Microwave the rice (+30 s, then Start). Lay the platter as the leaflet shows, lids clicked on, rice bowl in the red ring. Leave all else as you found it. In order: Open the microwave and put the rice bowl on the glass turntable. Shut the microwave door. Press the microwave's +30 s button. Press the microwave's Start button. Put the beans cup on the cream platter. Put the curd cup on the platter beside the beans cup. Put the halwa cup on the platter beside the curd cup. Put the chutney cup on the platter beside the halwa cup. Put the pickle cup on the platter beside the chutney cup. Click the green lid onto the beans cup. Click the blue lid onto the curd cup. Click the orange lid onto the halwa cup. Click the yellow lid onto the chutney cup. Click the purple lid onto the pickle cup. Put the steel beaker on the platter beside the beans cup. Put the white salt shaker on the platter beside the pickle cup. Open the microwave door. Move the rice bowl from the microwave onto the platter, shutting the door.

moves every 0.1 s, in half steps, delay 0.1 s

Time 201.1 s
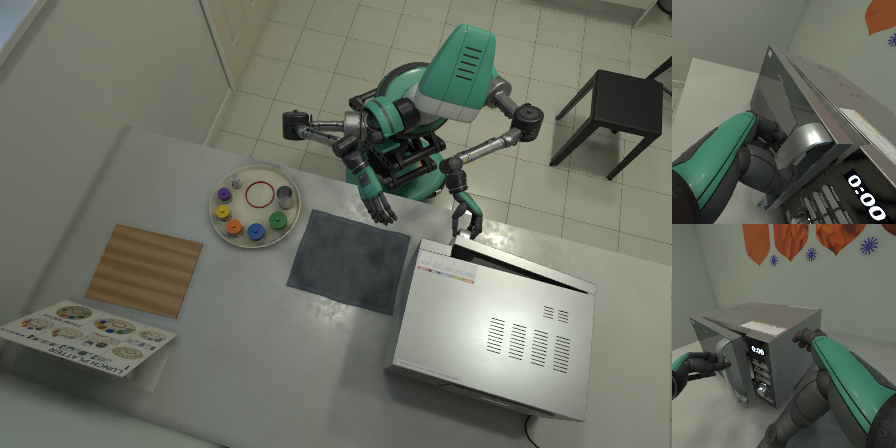C569 R546808390571568484505472404096t515467610i521626610m504627611r487627607l470623586e463833474 L598827370468550419407500537023t516473624i522437625m503432625r487436622l472437609e658813462

R596522491503464486500 L567498591500534500500e632514580
R598522491503466486500 L574498591501536503500e630524596
R601526488503468486500 L580500587501536503500e620534610
R601528484504474484500 L582498582500536500500e606536624
R601534479507486483500 L586498577500536500500e591542635
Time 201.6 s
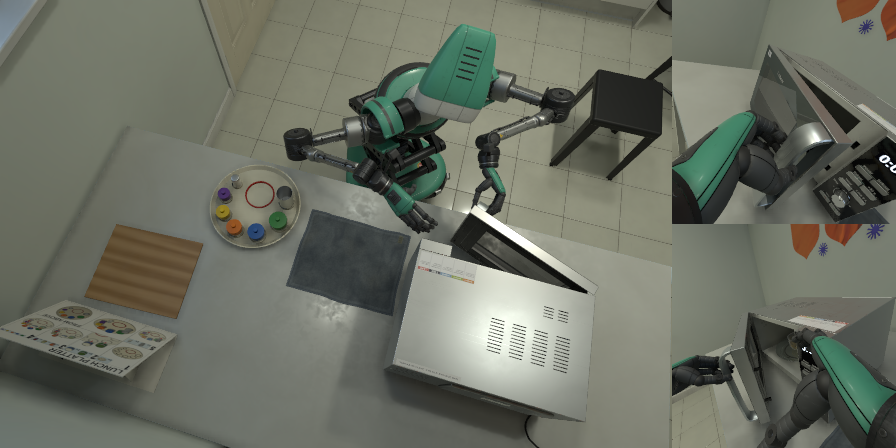C569 R572814389580559510531473409096t515467610i521626610m504627611r487627607l470623586e465833455 L616827392446550432422500563023t516472624i522436625m503432625r487435622l472437609e689818484

R598538474507498483500 L590498572499536502500e571538642
R594544468508510484500 L594500567501536503500
R589548464510522485500 L598500562501536503500
R585548465512530485500 L601498555499536502500
R581548463512534485500 L603498549499534502500t503463483i498523491m501516494
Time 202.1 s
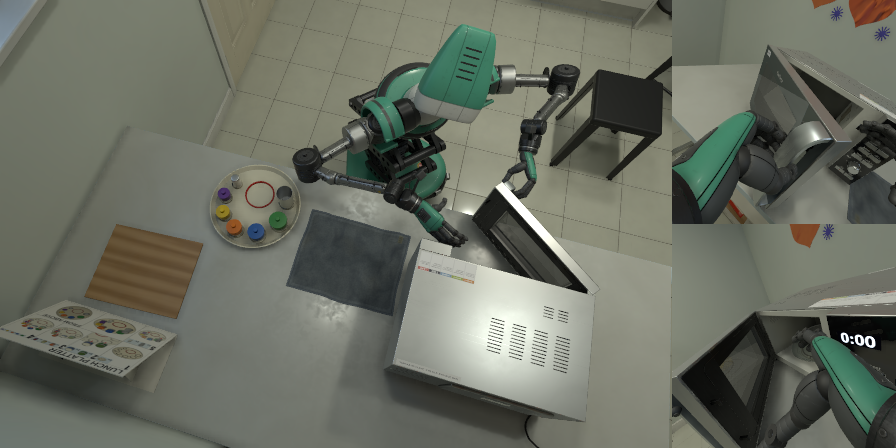C569 R598825380588547510523478405096t515467610i521626610m504627611r487627607l470623586e474835435 L640827408428550453445500584023t516470623i522435625m503430625r487434622l472437609e706827518

R579546462510536485500 L602498542499532502500
R578546460510536485500e574534426 L592496534501530503500
R576542459510536485500 L571496526501524503500
R570538459510538487500 L550496522499518502500t502465484i499525491m501518494r501511496
R557532458507540488500 L524496516
